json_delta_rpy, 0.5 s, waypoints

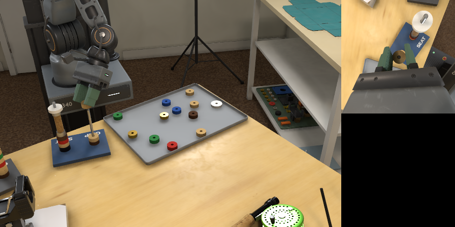R 422 -7 173, 39 -51 -76, -80 -60 0, 31. Base. Camera 1396 -92 729, -79 28 -55, 36 93 -4

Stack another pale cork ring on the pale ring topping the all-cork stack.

{"arm": {"position": {"x": 1.2, "y": 0.4, "z": -53.2}, "rotation": {"roll": -0.3, "pitch": -0.3, "yaw": 0.0}, "grip": 0.27}}
